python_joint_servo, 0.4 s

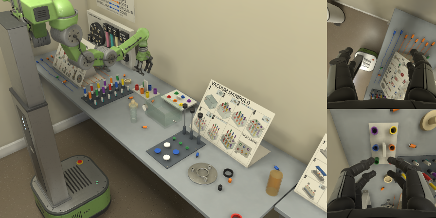R joints -13 21 39 41 135 127 -34, 603 -81 141, 0 0 -100, -100 -3 0, 28, tips 18 -22 146, 18 22 147, -18 22 147, -18 -22 147. L joints 85 10 77 29 112 157 -134, 124 686 284, 0 -1 -100, 95 32 -1, 126, tips 18 74 147, 18 -74 147, -18 -74 147, -18 74 147. Torso joints 789. Base. Camera -504 -1670 1204, 51 64 -58, 78 -62 0
right.servo_j([-0.219, 0.372, 0.685, 0.718, 2.353, 2.215, -0.594])
right.gripper.move(0.028)
right.move_thumb(0.018, -0.022, 0.146)
right.move_index(0.018, 0.022, 0.147)
right.move_middle(-0.018, 0.022, 0.147)
right.move_ring(-0.018, -0.022, 0.147)
left.servo_j([1.488, 0.178, 1.342, 0.501, 1.959, 2.737, -2.341])
left.gripper.move(0.126)
left.move_thumb(0.018, 0.074, 0.147)
left.move_index(0.018, -0.074, 0.147)
left.move_middle(-0.018, -0.074, 0.147)
left.move_ring(-0.018, 0.074, 0.147)
torso.move(0.789)
base.move(0.000, 0.000, 0.000)

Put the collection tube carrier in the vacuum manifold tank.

right.servo_j([-0.214, 0.360, 0.682, 0.727, 2.360, 2.204, -0.593])
right.gripper.move(0.029)
left.servo_j([1.489, 0.178, 1.342, 0.501, 1.960, 2.737, -2.342])
